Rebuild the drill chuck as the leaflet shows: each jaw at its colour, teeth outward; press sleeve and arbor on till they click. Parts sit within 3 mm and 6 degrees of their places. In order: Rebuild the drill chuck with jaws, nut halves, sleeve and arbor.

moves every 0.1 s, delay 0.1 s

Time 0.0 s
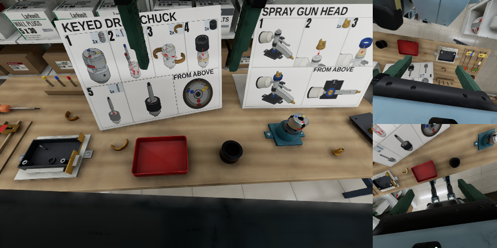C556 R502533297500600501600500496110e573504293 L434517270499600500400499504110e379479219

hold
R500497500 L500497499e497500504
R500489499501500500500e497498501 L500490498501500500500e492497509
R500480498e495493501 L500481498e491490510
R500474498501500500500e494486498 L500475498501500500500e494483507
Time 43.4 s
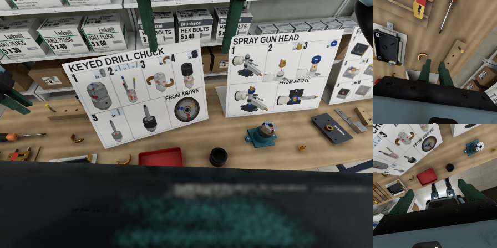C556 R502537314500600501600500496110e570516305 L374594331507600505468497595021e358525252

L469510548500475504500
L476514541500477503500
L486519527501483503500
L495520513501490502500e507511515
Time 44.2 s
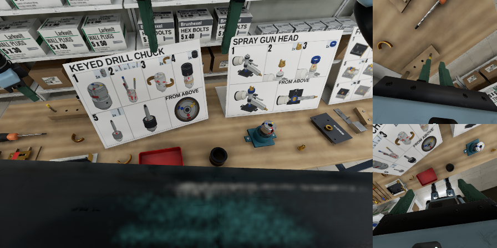C556 R502538315500600501600500496110e570516305 L360605352500600505431496573021e370523277

L500500501
hold
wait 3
L501500500
hold
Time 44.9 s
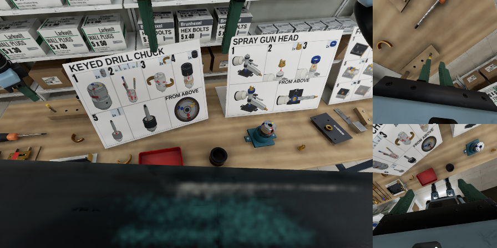C556 R502537315500600501600500496110e570516305 L360605352499600505431496573021e370523277

L501500500
hold
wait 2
L504509499500498500500
L508517498500496500500
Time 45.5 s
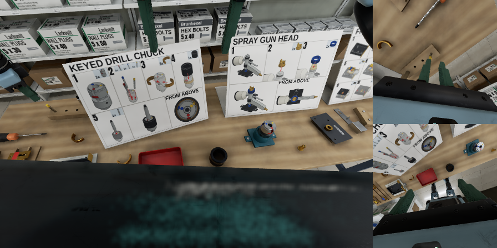C556 R502537315500600501600500496110e570516305 L361605352499600505431496573021e370523277

L508521498500496500500
L506519499500497500500
L503517500500498500500
L501514501
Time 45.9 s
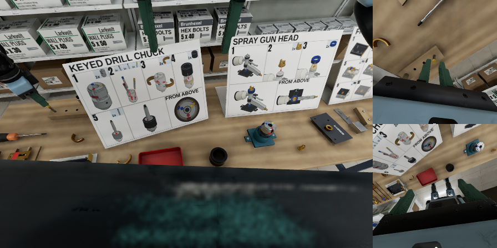C556 R502537315500600501600500496110e570516305 L364613351499600505427496569021e371524279

L500508501
hold
hold
hold
hold
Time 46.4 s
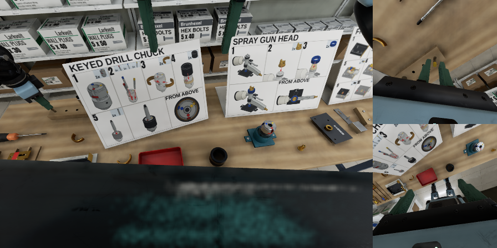C556 R502537315500600501600500496110e570516305 L364617351499600505427496568021e372526281

L500500500500500500479
hold
hold
hold
hold
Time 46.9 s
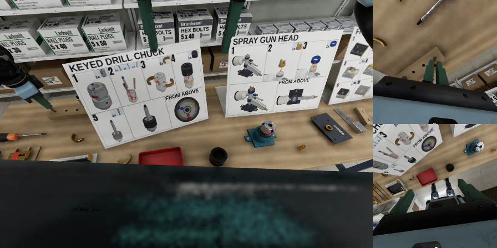C556 R502537315500600501600500496110e570516305 L364617351499600505427496568007e372526280

hold
L500487499
L500473498
L501464498
L501462498e496487489
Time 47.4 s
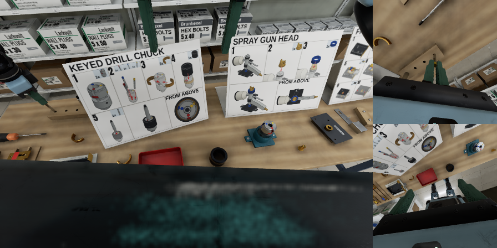C556 R502537315500600501600500496110e570516305 L364609351499600506427496568007e371523278

L500454500
L500446500
L501439500
L501438499
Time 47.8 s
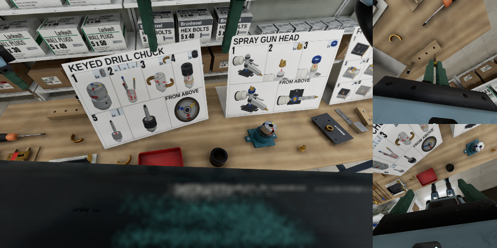C556 R502537314500600501600500496110e570516305 L364587350499600506427495568007e370515273

L501439500500500499500
L500443501e507484498
L500453500
L500466500
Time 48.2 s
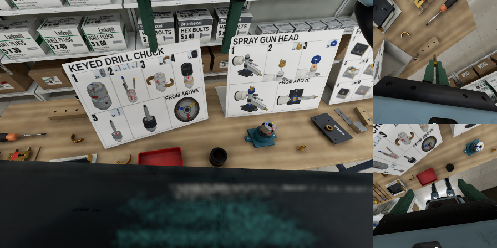C556 R502537314500600501600500496110e570516305 L364561350500600506427496568007e373506270

L500482500
hold
hold
hold
hold
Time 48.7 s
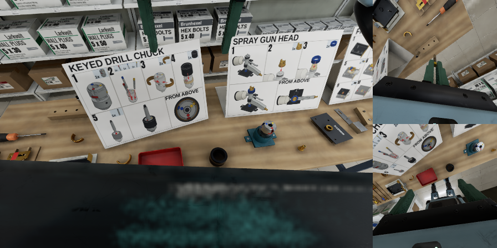C556 R502537314500600501600500496110e570516305 L364554350500600505427496568007e375503271

hold
B500499499
L500500500 B500496495
B501492489
B501487483
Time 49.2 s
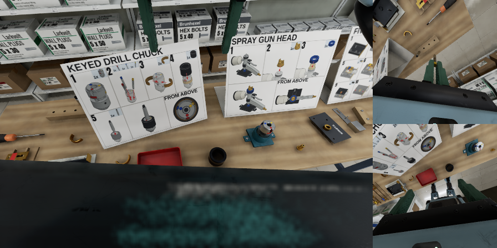C556 R502537314500600501600500496110e570516305 L364555350500600506427496568007e375503270

B502483477
B502480472
B502477468
B502473464
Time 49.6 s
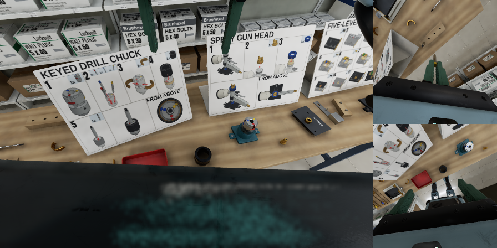C556 R502537314500600501600500496110e568516305 L364554350500600505427496568007e373503269

B502470460
B502468456
B502466453
B502464451
